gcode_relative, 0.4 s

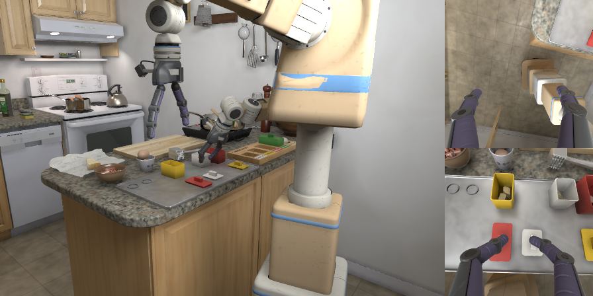R 415 -150 1004, 48 -13 -87, -26 -97 0, 35, tips 0 -26 146, 0 26 146. L 295 286 1221, 0 0 -100, 0 -100 0, 126, tips 0 75 146, 0 -74 147. Base. Camera -115 926 1376, 38 -89 -27, -92 -40 1

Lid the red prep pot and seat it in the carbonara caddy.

T1 G91 G1 X7.4 Y39.9 Z-10.6 A0.0 B0.0 C0.0 S35.8
T2 G91 G1 X-0.1 Y0.9 Z-0.2
